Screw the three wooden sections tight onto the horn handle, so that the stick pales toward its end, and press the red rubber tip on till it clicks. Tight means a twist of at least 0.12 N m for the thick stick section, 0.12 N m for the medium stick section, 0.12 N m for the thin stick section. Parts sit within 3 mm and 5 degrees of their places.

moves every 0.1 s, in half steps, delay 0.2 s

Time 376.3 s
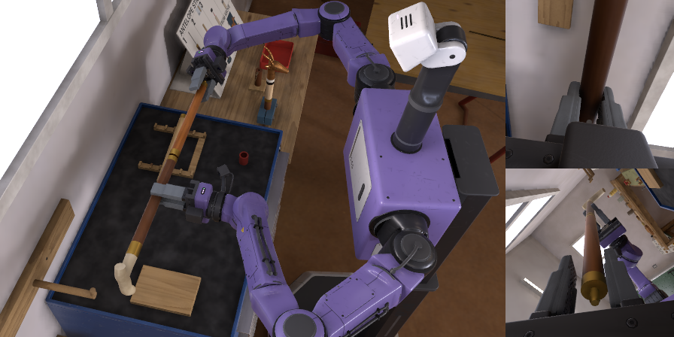C553 R481749499476499403531595492033e572739568 L458748421402501520498400496023e533730330

R500498500535498664500
R500500500535498664500
R500500500535498664500
R500500500537500664500
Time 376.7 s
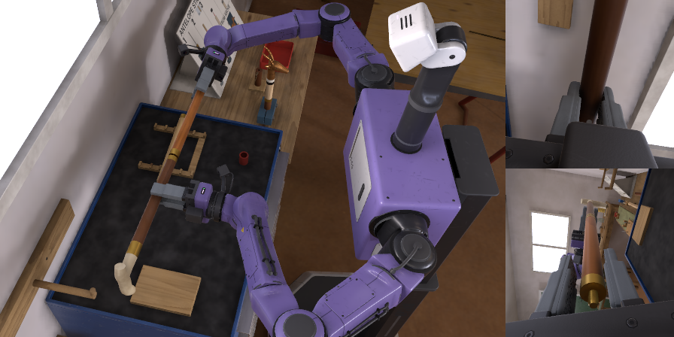C553 R480751499478498403447584511033e572740568 L458748421402501520498400496023e533730330

R500500500537500664500
R502500500537500664500
R502500500535498664500
R502500500534498656481
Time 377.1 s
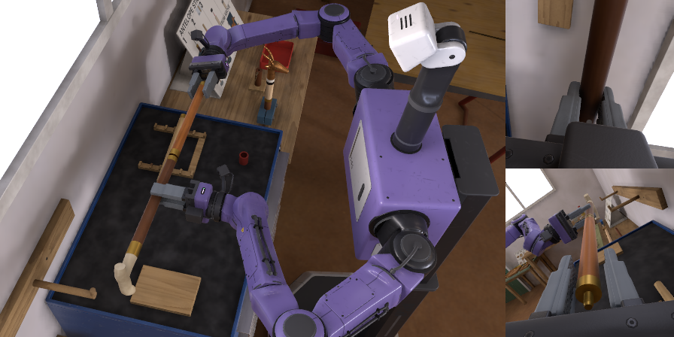C553 R477751500479499402403511521033e572740568 L458748421402501520498400496023e533730330

R500500500525498616500
R500500500515500569500
hold
R502498500500500502492
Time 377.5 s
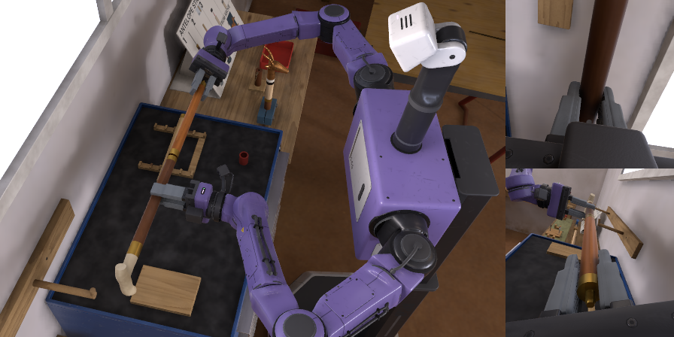C553 R476750500480500402419444517021e572741568 L458748421402501520498400496023e533730330

R502498500490500455500 L502498500500500500500
R502498502479500405500e502502500
R502498502471500366500
R502500500466500346500
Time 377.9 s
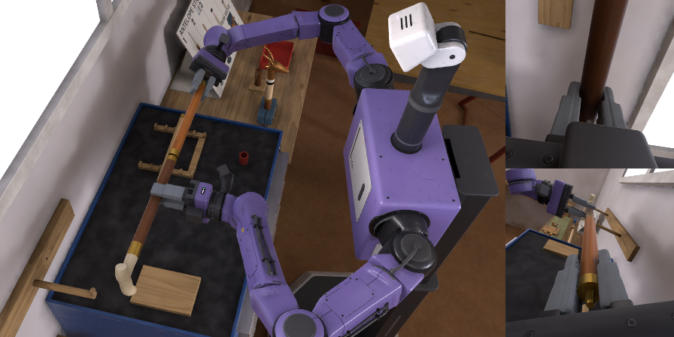C553 R476751500480500402408465519021e572741568 L458748421402501520498400496023e533730330

R502500500465500340500
R502500498463500338500
R502500498463500336500
R502500500463500336500
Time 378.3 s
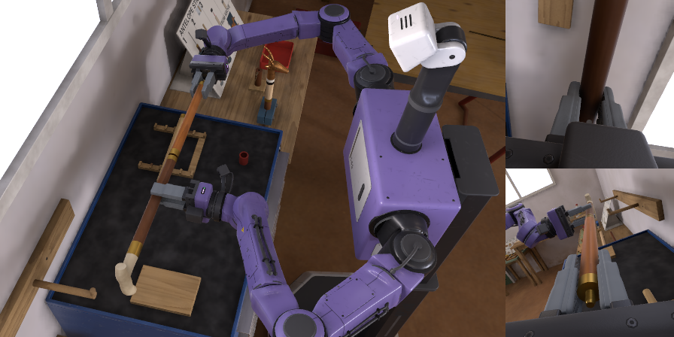C553 R478752500479499402410539519021e572740568 L458748421402501520498400496023e533730330

R502498500463500336500
R502498500463500336500
R502498500463500336500
R502498498463500336500
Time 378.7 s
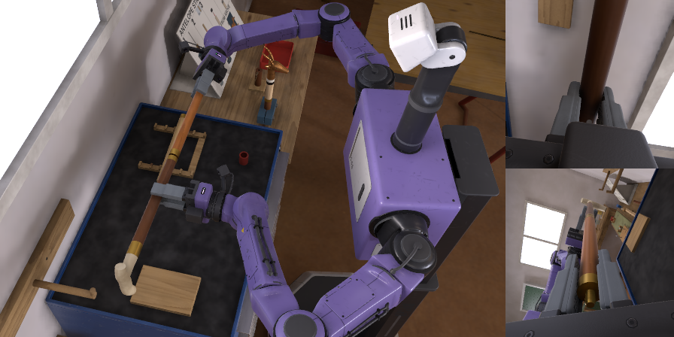C553 R480751499477499403473596505021e572739568 L458748421402501520498400496023e533730330

R502498498463500336500e500500498
R502498500463500336500
R502500500463500336500
R502500500463500336500
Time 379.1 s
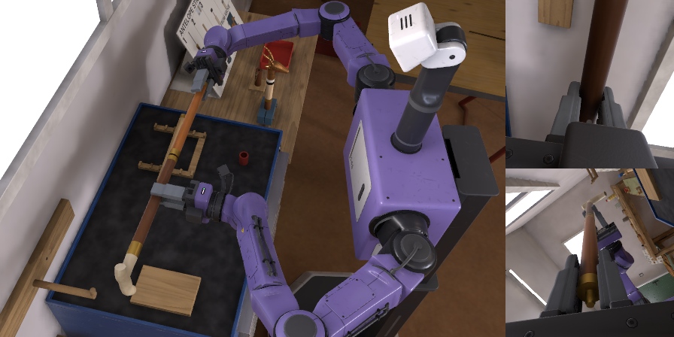C553 R481749499475500403556582486021e572738568 L458748421402501520498400496023e533730330

R502500500463500336500
R502498500463500336500 L500498500498498502500
R502498500463500336500
R502498500463500336500
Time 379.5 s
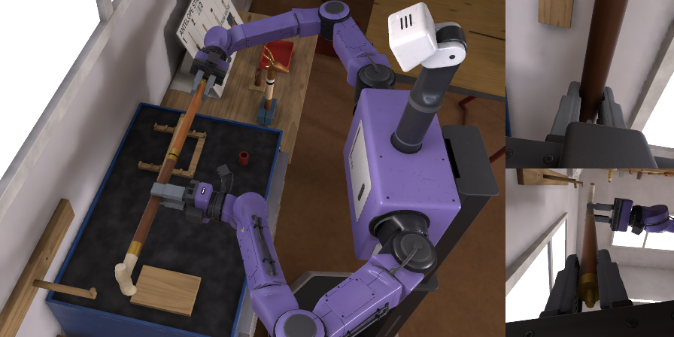C553 R480747499476502403597506476021e572738568 L458748421402501520498400496023e533730330

R500500500463500336500
R500500500463500336500
R500500500463500336500
R500498498466502344500e500498500
